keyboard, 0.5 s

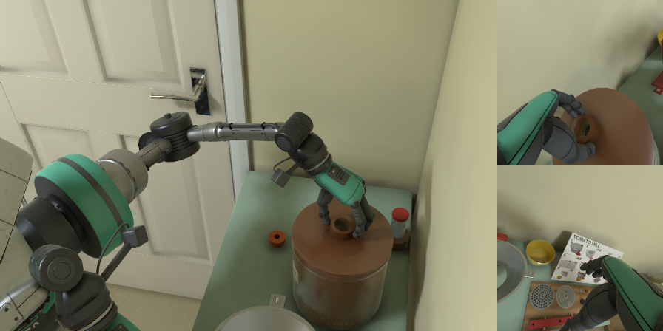R -163 713 342, 0 100 0, 76 0 -64, 96, tips 15 -12 123, 21 106 124, 4 106 125, -13 107 122, -28 104 102. L 142 873 753, 5 100 -4, -88 6 47, 51, tips 16 -14 125, 24 -79 126, 6 -79 126, -10 -43 56, -22 -42 51. Base. Camera 1109, -4 68 73, 100 5 0

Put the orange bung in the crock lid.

L> a23 r47 w26 z9 thumb -1 1 0 index 0 -1 0 middle 0 -2 0 ring 1 2 8 little 0 2 5
